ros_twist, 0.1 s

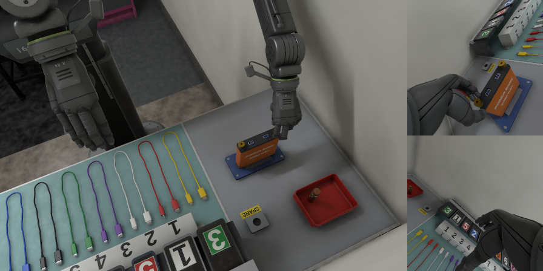R 468 75 380, 0 0 -100, 100 0 0, 81, tips 13 -10 103, 18 89 104, 3 90 105, -11 90 102, -24 88 86. L 490 444 129, -3 2 -100, -94 33 3, 25, tips 14 -21 104, 20 -58 106, 6 -58 105, -8 -34 51, -18 -33 46. Base. Camera 805 148 774, -50 16 -85, 39 92 -6

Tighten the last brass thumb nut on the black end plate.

right_twist: {linear: {x: 0.005, y: -0.001, z: -0.002}, angular: {x: 0.00, y: 0.00, z: 0.00}}
right_gripper: {position: 0.081}
right_thumb: {thumb_x: 0.000, thumb_y: 0.000, thumb_z: 0.000}
right_index: {index_x: 0.000, index_y: 0.000, index_z: 0.000}
right_middle: {middle_x: 0.000, middle_y: 0.000, middle_z: 0.000}
right_ring: {ring_x: 0.000, ring_y: 0.000, ring_z: 0.000}
right_little: {little_x: 0.000, little_y: 0.000, little_z: 0.000}
left_twist: {linear: {x: 0.000, y: 0.000, z: 0.000}, angular: {x: -0.01, y: -0.05, z: 1.01}}
left_gripper: {position: 0.020}
left_thumb: {thumb_x: -0.003, thumb_y: -0.017, thumb_z: 0.005}
left_index: {index_x: 0.000, index_y: 0.031, index_z: 0.000}
left_middle: {middle_x: 0.000, middle_y: 0.020, middle_z: 0.005}
left_ring: {ring_x: 0.000, ring_y: 0.000, ring_z: 0.000}
left_little: {little_x: 0.005, little_y: 0.006, little_z: 0.014}
cmd_vel: {linear: {x: 0.000, y: 0.000}, angular: {z: 0.00}}
